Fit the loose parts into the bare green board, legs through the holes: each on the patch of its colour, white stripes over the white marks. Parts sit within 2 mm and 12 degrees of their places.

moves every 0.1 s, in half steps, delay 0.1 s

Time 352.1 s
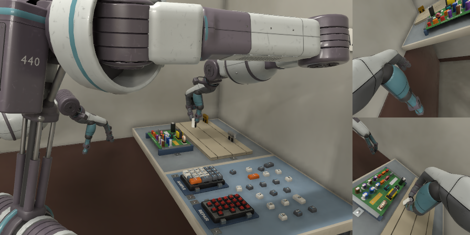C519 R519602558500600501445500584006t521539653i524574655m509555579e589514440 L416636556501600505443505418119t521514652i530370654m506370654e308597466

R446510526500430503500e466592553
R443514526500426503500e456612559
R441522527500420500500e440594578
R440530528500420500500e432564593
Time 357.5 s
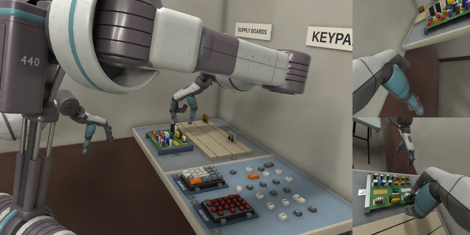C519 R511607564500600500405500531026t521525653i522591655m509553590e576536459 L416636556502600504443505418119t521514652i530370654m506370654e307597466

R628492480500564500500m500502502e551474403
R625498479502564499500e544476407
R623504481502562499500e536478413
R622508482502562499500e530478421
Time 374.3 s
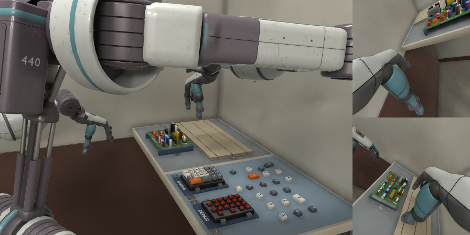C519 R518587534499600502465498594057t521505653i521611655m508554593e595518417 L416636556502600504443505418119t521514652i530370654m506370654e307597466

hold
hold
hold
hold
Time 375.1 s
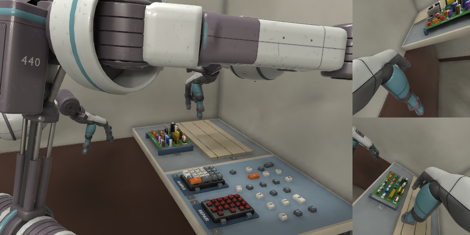C519 R518587535499600501465498594057t521505653i521611655m508554593e595518417 L416636556502600504443505418119t521514652i530370654m506370654e308597466

hold
hold
hold
hold
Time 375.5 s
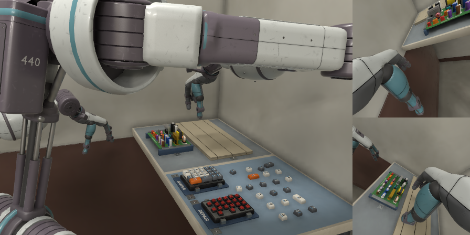C519 R518587535499600501465498594057t521505653i521611655m508554593e595518417 L416636556502600504443505418119t521514652i530370654m506370654e308597466

done
